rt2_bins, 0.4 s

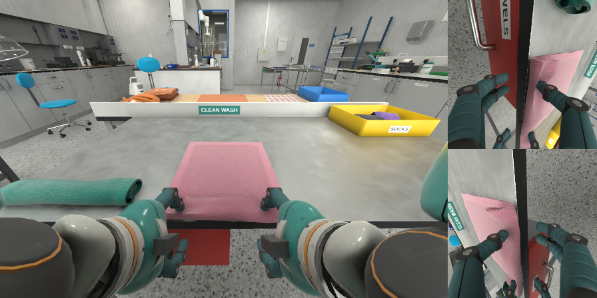R 373 -79 804, 68 10 -73, -73 0 -68, 45, tips 0 -32 146, 12 30 147, -12 30 146. L 373 84 803, 66 -10 -74, 74 1 67, 45, tips 0 32 146, 12 -30 147, -12 -30 147. Base. Head 0 30. Camera 199 0 1064, 87 0 -50, 0 -100 0

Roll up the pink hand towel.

0 124 128 130 128 114 127 194 128 133 128 128 124 128 128 124 128 125 128 130 128 115 128 194 128 124 128 128 132 128 128 132 128 128 128 128 128 128
